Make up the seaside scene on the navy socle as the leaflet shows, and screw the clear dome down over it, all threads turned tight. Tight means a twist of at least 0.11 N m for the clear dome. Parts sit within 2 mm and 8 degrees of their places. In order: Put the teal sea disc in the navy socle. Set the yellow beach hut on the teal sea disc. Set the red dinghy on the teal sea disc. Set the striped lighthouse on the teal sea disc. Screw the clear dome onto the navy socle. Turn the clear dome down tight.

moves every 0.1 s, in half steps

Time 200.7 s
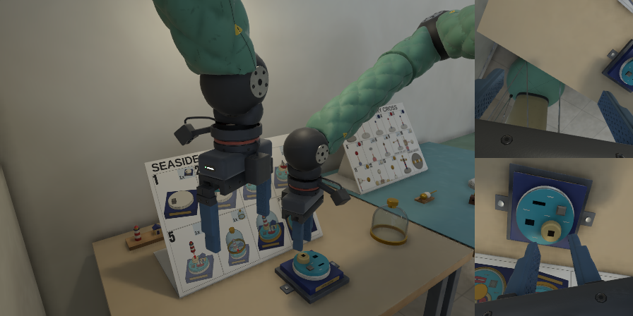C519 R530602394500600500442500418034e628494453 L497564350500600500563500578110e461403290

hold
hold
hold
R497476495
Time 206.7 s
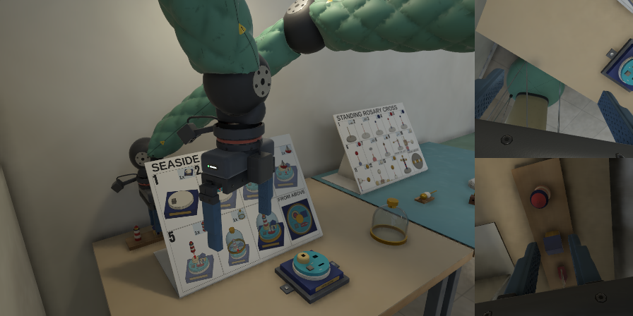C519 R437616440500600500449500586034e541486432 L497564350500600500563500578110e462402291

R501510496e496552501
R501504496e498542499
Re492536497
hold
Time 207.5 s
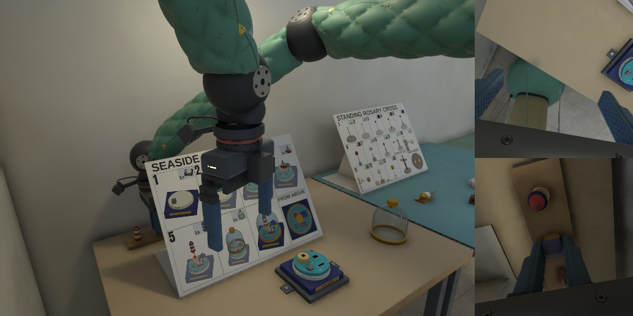C519 R437618440500600500449500586022e542490433 L497564350500600500563500578110e462402291

hold
R501496496
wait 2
R501476498e496518499
R501452496e510516508
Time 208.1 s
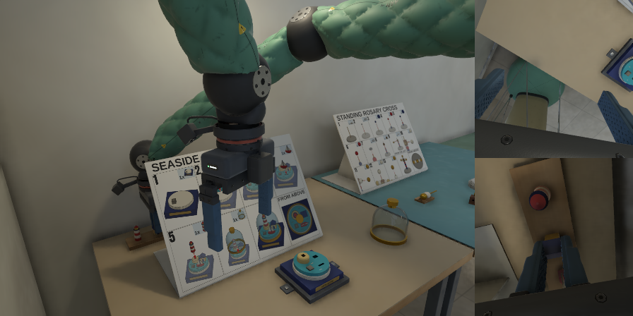C519 R437617439500600500449500586018e543490434 L497564350500600500563500578110e462402291

R501420498e516494510
R501398496
R499372497
R500360494
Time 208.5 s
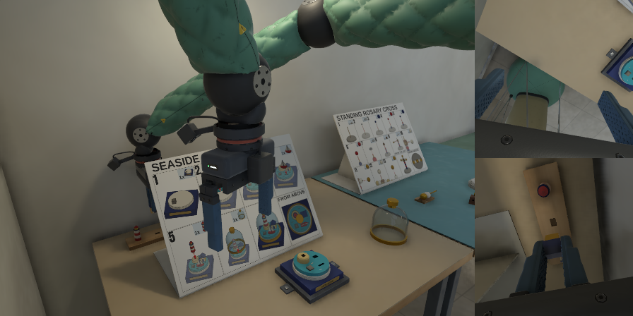C519 R437597440500600500449499586018e550481437 L497564350500600500563500578110e462402291

R502356494e511442499
R504360495e510438495
R516360491
R533368484
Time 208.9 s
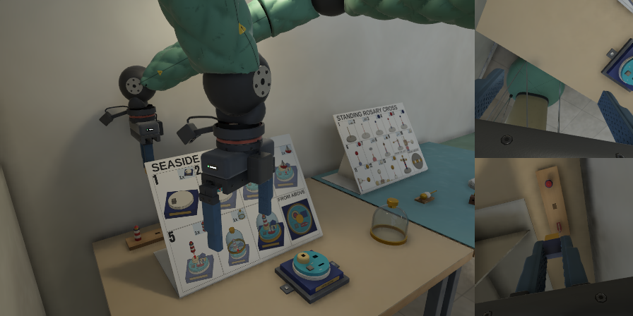C519 R438568438500600500449500586018e557464438 L497564350500600500563500578110e462402291

R556376477
R575390466e562446510
R594410458e574450512
R609434452e583464516
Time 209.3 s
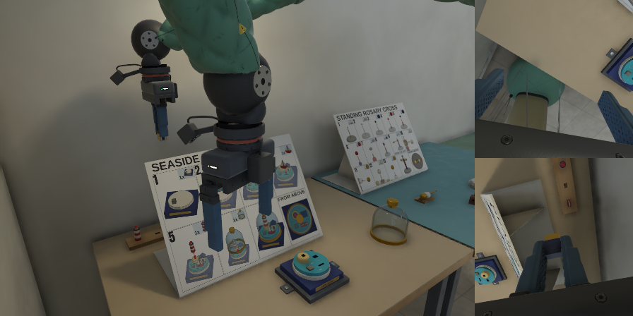C519 R452545433499600501449499586018e574450440 L497564350500600500563500578110e462402291

R620476450e588482519
R618516449e581510523
R616552451e577554535
R608570454e569568534
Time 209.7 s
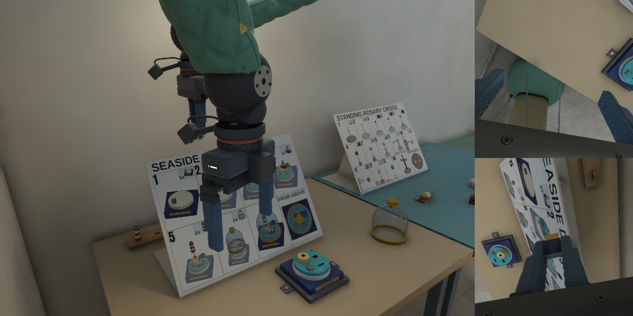C519 R477546422499600501449499586018e594449445 L497564350500600500563500578110e462403291

R608582456
R607580452e568570525
R607578452e568576523
R607578452
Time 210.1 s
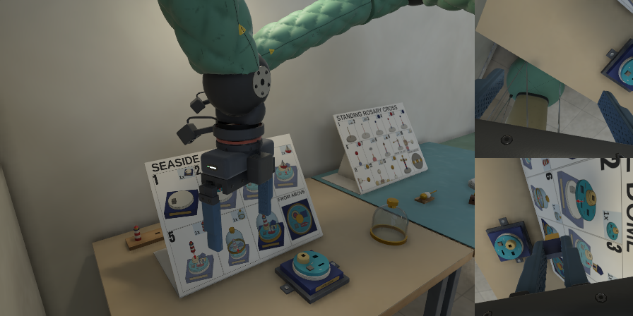C519 R499563414500600500449500586018e611463450 L497564350500600500563500578110e462403290

R606578454
R602576454
R603578457e553544505
R601578458
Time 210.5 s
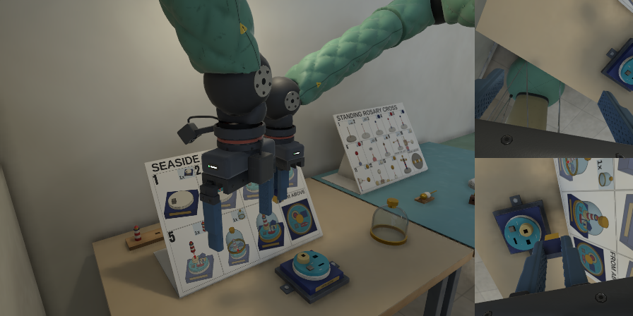C519 R521580404500600500449500586018e625473452 L497564350500600500563500578110e462403291

R594580458
R582580464
R557580475e523562501
R530574485e512574502
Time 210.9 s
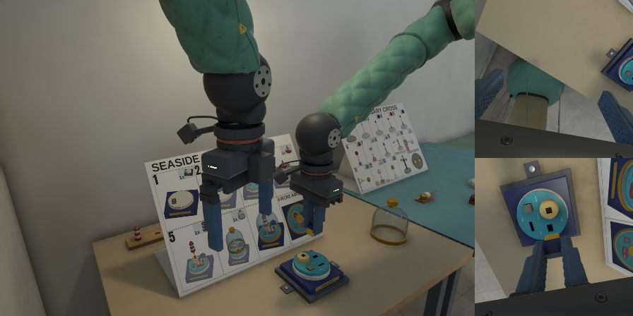C519 R537598397500600500449500586018e634484452 L497564350500600500563500578110e462403291

R509556492e508572501 Le486516504
R503538497e507556498
R499518497e504534499 Le485522499
R499500497
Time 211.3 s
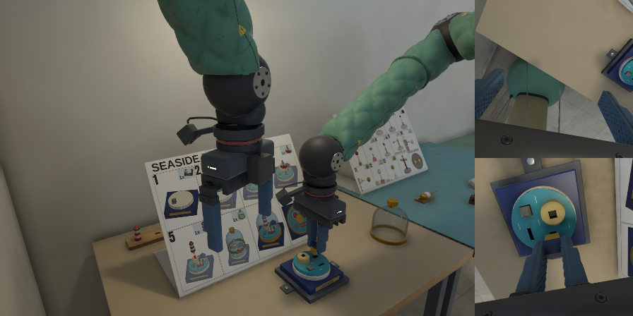C519 R539607397500600500449500586018e636495452 L497564350500600500563500578110e461403290

hold
hold
R501502498e500510500
R499506497e498518499
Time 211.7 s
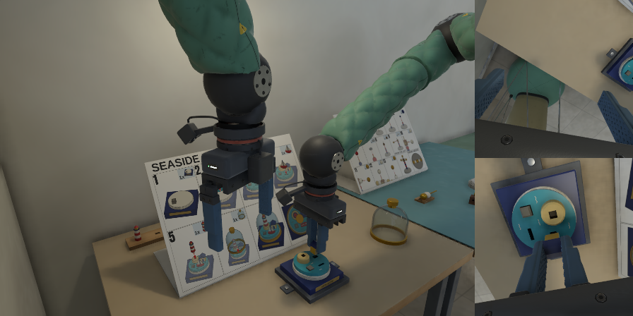C519 R539607397500600500449500586018e637496452 L497564350500600500563500578110e461403291

R499508497e498520499
R501508498e501522498
R501506498e503518499
R501506496e496508501
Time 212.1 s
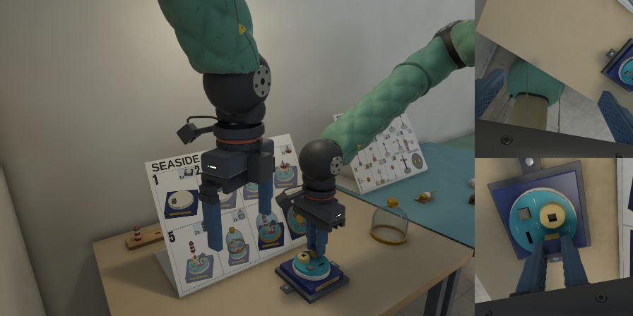C519 R538609397500600500449500586018e638500451 L497564350500600500563500578110e461403290

hold
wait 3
R501500498
hold
hold
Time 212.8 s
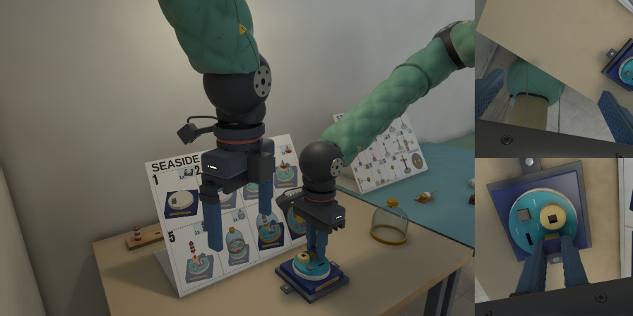C519 R538610397500600500449500586018e637500451 L497564350500600500563500578110e461403290

R501500496502500501512
hold
hold
R499498497
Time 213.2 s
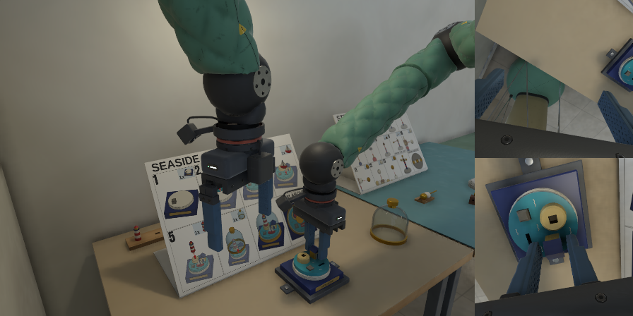C519 R539611397500600501449499586030e637500451 L497564350500600500563500578110e461403290

hold
hold
hold
R501476498
R501450498500500500490
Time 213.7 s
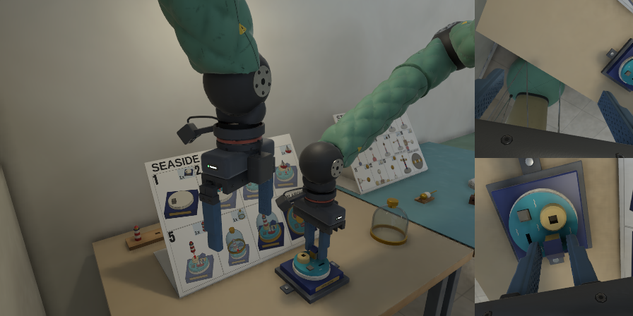C519 R538609397500600501449499586030e638500451 L497564350500600500563500578110e461403290

R496422499
R491404501e513462498
R476392509
R458390519
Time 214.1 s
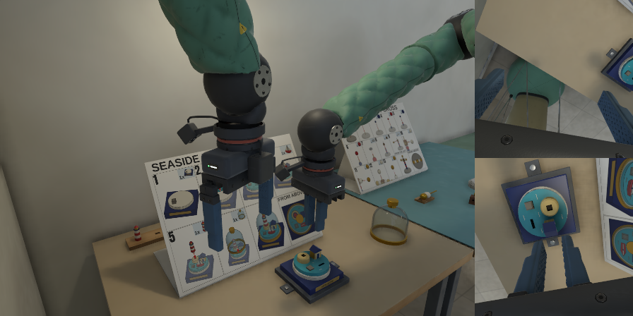C519 R536591398499600501449499586020e642492451 L497564350500600500563500578110e461403290

R434400533
R413406544e441454507
R401418549
R393420553
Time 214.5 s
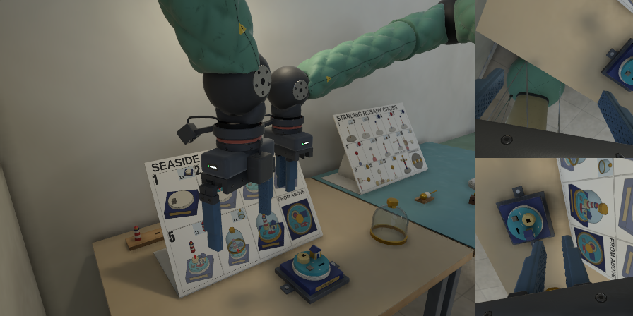C519 R519571407500600500449500586020e632483452 L497564350500600500563500578110e461403291

R393424555
R392422556e415464501
R395426553
R391422554
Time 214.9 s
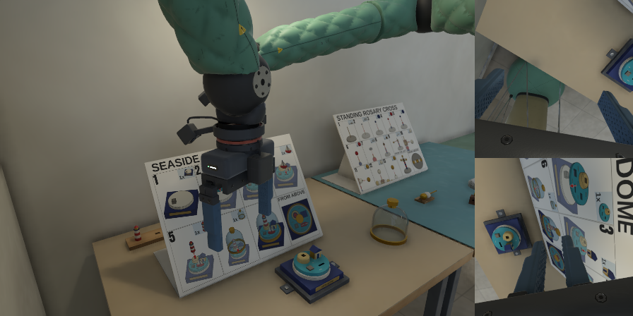C519 R497556420500600500449500586020e616476453 L497564350500600500563500578110e461403290

R388428555
R388442557e402478490
R385478560e386494487
R385514560e387512485
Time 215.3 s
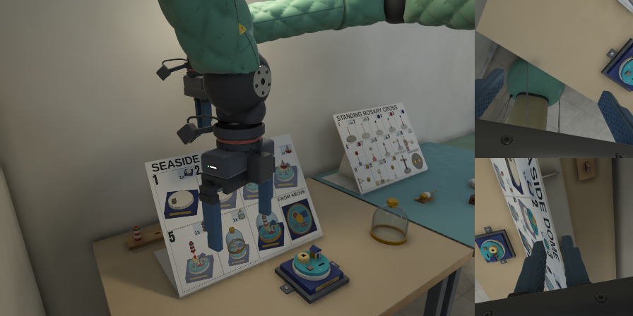C519 R473545433500600500449500586020e597471451 L497564350500600500563500578110e462403291

R397558554
R412586548502500501500
R435600535
R451602526
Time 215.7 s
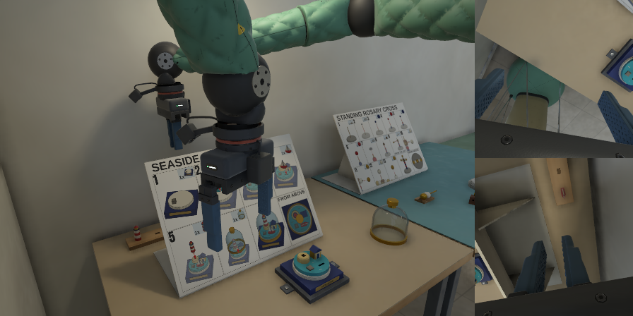C519 R454561443501600500449501586020e579479448 L497564350500600500563500578110e462403290

R470598515
R482594509e453558488
R490586503e460548488
R496582501
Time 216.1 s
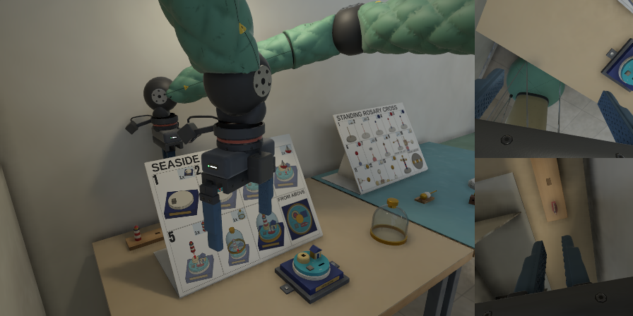C519 R449579446501600500449500586020e571489447 L497564350500600500563500578110e462402291

R499578497
R501576498
R503572499
R501568498
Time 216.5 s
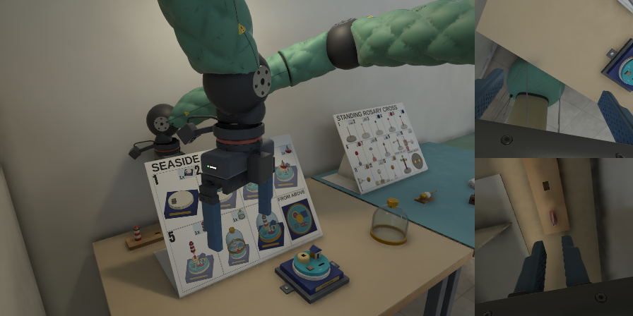C519 R449598447500600500448500586020e568497446 L497564350500600500563500578110e462403290

R501554496
R501536496
R501514496
R501502496
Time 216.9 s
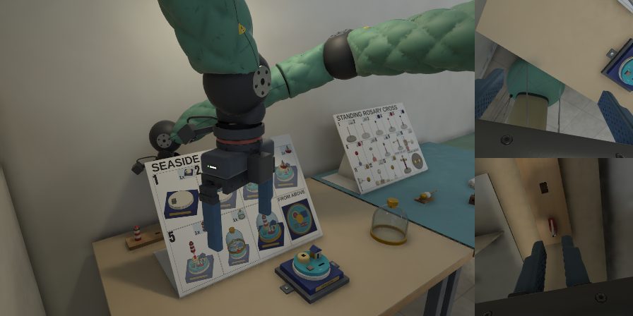C519 R449607447500600500449500586020e567502445 L497564350500600500563500578110e462403291

hold
R501496498
hold
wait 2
R501494498
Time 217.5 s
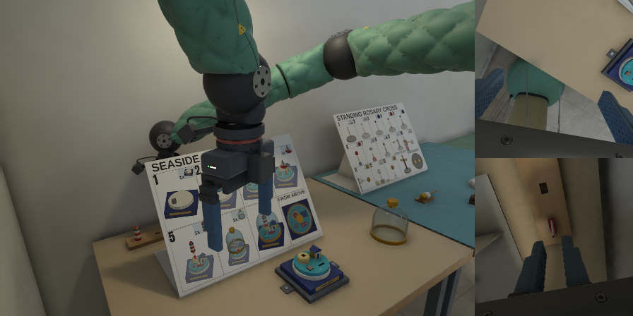C519 R449607447500600500449500586020e567502445 L497564350500600500563500578110e462403291

hold
hold
hold
Re478492490
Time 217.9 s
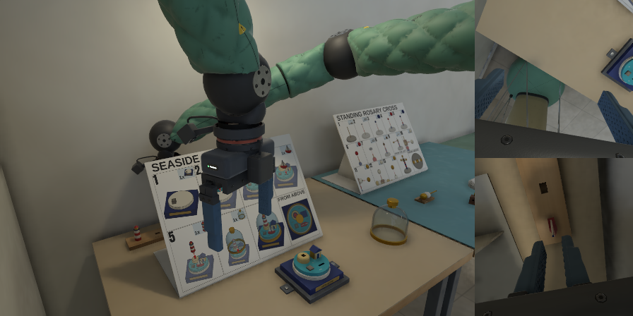C519 R449606447500600500449500586020e567502445 L497564350500600500563500578110e462403290

R499496496e462472487
Re457454483 Le480520502
R501498496e456454481 Le479522499
Re453450478 Le478518501
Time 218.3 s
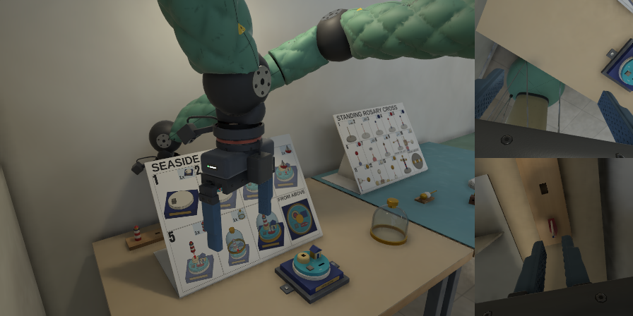C519 R449607447500600500449500586020e561491443 L497564350500600500563500578110e462403290

Re451454475
Re452458473
Re446466471
Re449470470
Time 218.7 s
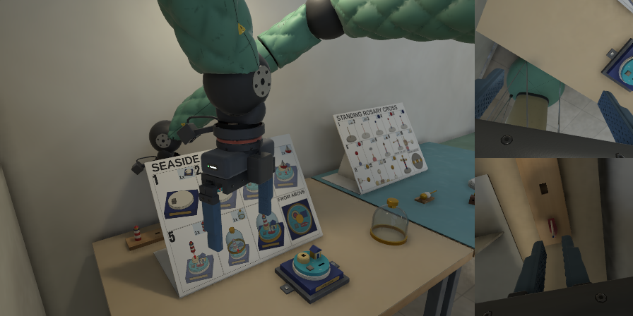C519 R449607447500600500449500586020e554478439 L497564350500600500563500578110e461403291

Re450472468
Le487516506
hold
hold
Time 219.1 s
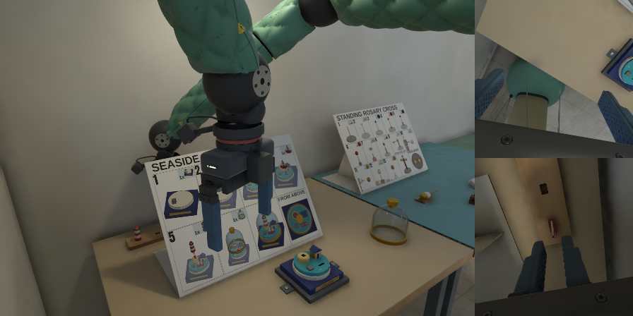C519 R449606447500600500449500586020e549472435 L497564350500600500563500578110e462402291

hold
hold
R501510496e493540502
R501524496e499562508
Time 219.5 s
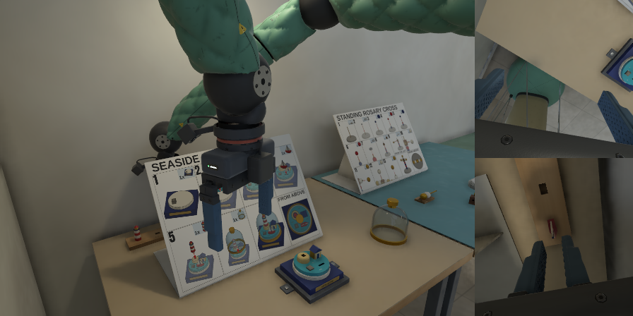C519 R449608447500600500449500586020e549473436 L497564350500600500563500578110e462402291

R501536496e504580512
R501536496e505578510
R501532496e498572506
R501522498e499556502
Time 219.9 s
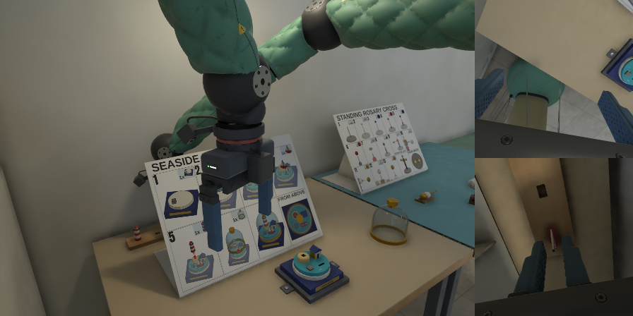C519 R449616447500600500449500586020e552484438 L497564350500600500563500578110e462403291

R499510496499500502500e494546500
R501502496e496540501
Re492530497
hold
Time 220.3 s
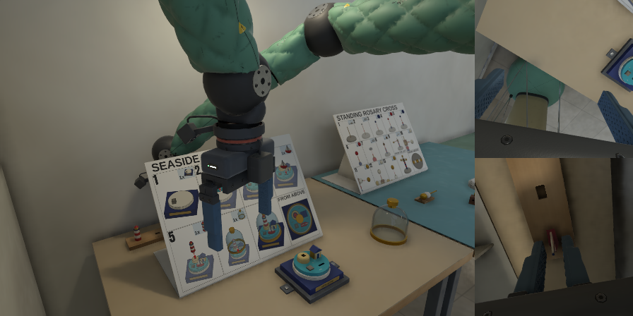C519 R449617447500600500449500586020e554488440 L497564350500600500563500578110e462402291

hold
R501494498500500500480
R501498496
R501498496
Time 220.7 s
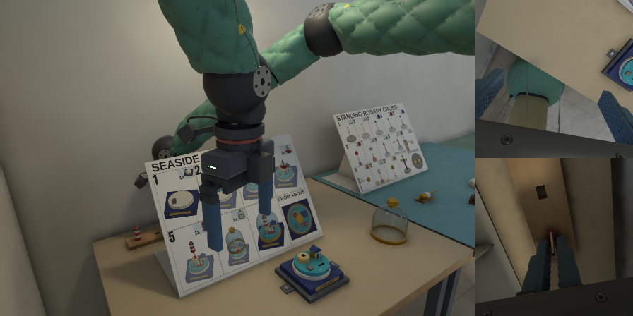C519 R449617447500600500449500586002e554488439 L497564350500600500563500578110e462403290

hold
hold
hold
R501476496e501524503
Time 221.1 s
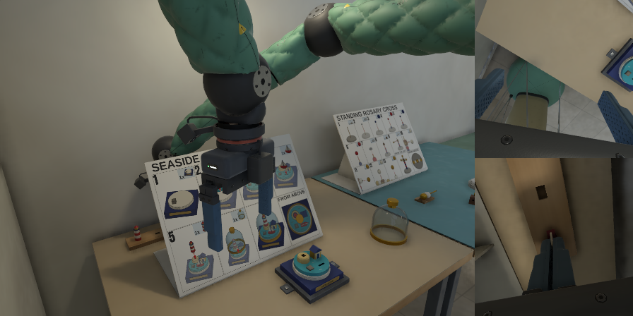C519 R449617447500600500448500586002e554488439 L497564350500600500563500578110e462403290

R501452496e514522509
R502422501
R501400498
R499374497
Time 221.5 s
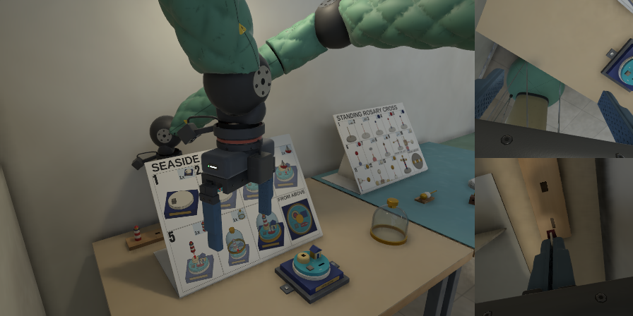C519 R449600447499600500449500586002e560484442 L497564350500600500563500578110e462402291

R499366496
R501360496e513442498
R504362495e512442496
R512360489e518440496
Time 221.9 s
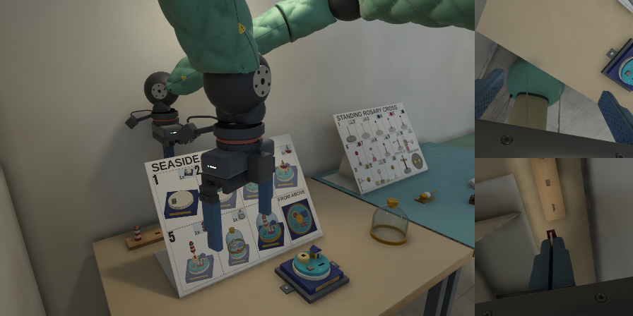C519 R449572446499600500448500586002e566468443 L497564350500600500563500578110e462402291

R528366480
R546376469
R565388459
R583406448e570456507
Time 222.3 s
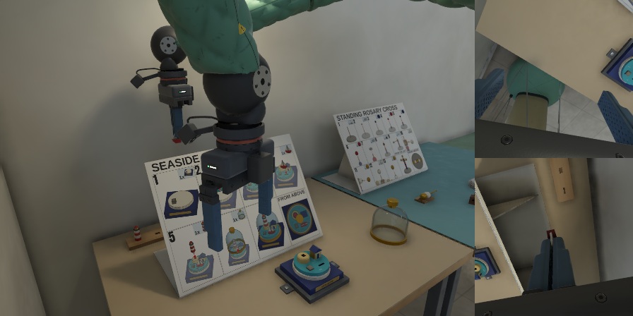C519 R460548440499600500449499586002e580455444 L497564350500600500563500578110e462403291

R596432440e574462506
R605472432
R608514431
R602550435e569552526
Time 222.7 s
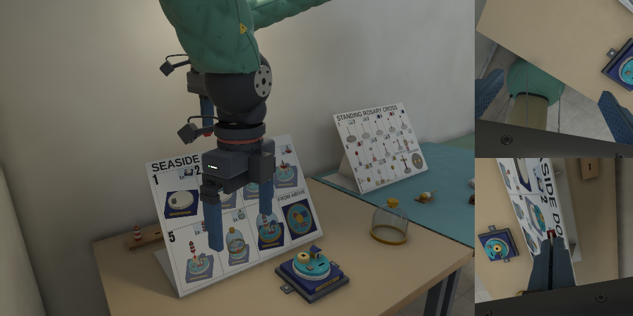C519 R479543428499600500448499586002e599449445 L497564350500600500563500578110e462403291

R597572438e559566526
R594582441e548558520
R595582439e549564519
R592578440e551578519
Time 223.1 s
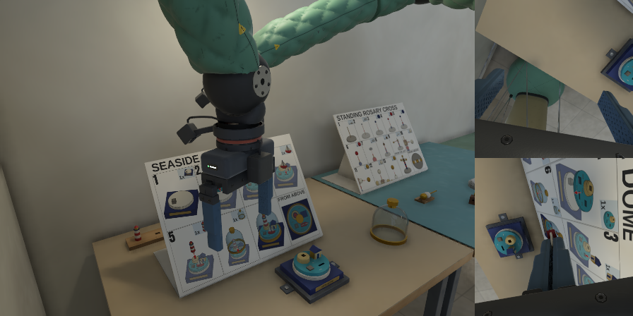C519 R501562414499600500449500586002e613460450 L497564350500600500563500578110e462403291

R596582440e550574515
R594578441500502500500e542552508
R594580441e539546505
R590580440e535548503
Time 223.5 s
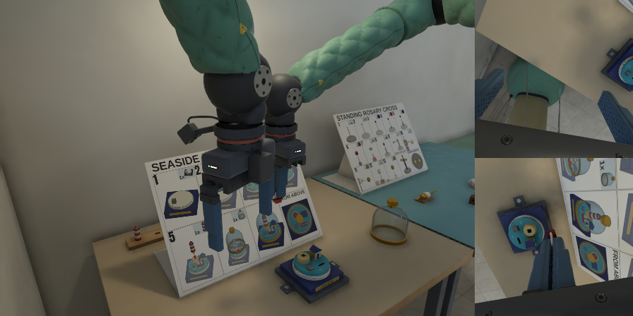C519 R521579403499600500449499586002e624472452 L497564350500600500563500578110e462403291

R589578442e533548503
R589580443e531552502
R580576451
R559576463e521570501
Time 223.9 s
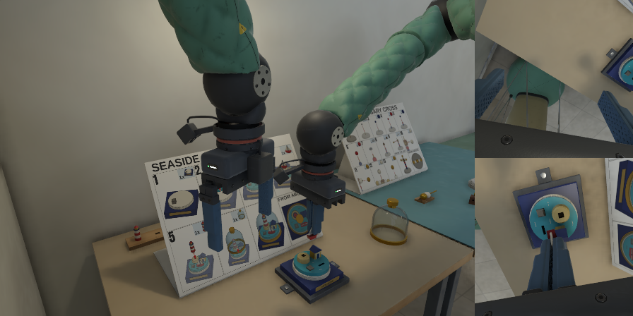C519 R536594393499600500449500586002e631482452 L497564350500600500563500578110e461403291

R536570476e516580501 Le488514504
R515554486e513572500 Le490514505
R504534493e510556497
R501516496e505532497
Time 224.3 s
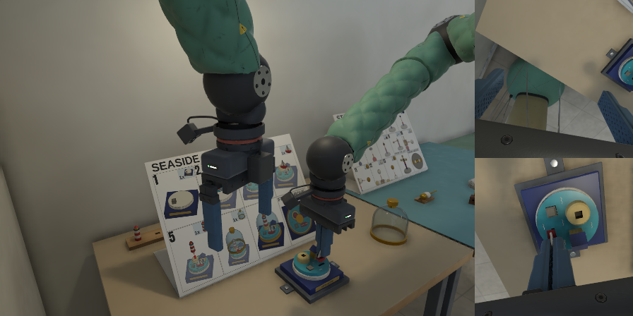C519 R541606390500600500449500586002e635496452 L497564350500600500563500578110e462403291

R501504498
hold
hold
R501502498
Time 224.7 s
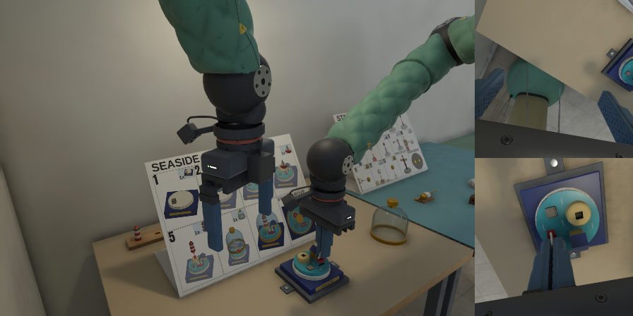C519 R541607390500600500449500586002e636498452 L497564350500600500563500578110e462403291

R501506498
R501508498
R501508496
R501508496
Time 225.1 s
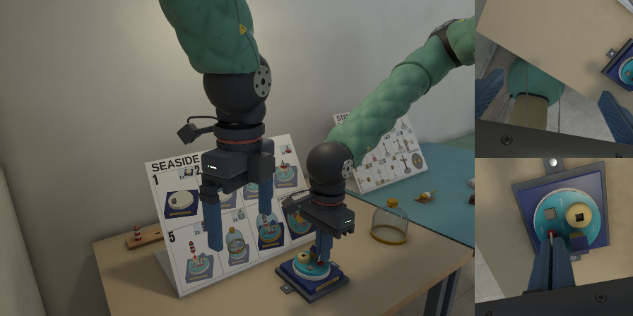C519 R541609390500600500449500586002e635499452 L497564350500600500563500578110e462403291

R499506496
hold
hold
hold
R501500498500500500511
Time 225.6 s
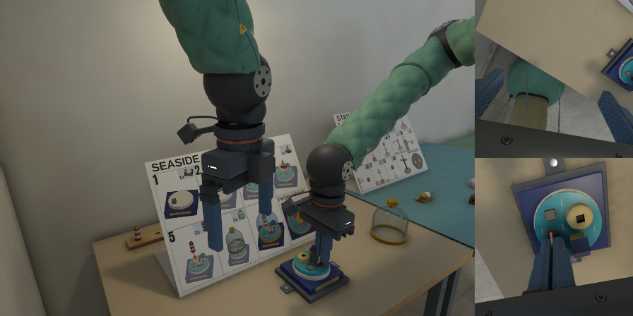C519 R540610390499600500449500586002e635499452 L497564350500600500563500578110e462403291

hold
hold
hold
hold
hold
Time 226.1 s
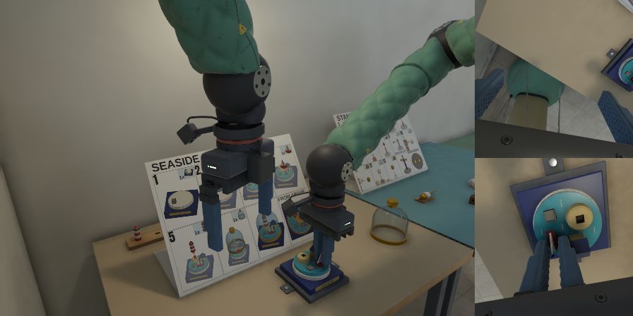C519 R540610390500600500449500586013e635499452 L497564350500600500563500578110e462403291

R501474496
R501450496500500500520
R497424497e513468498
R487408502e510462497
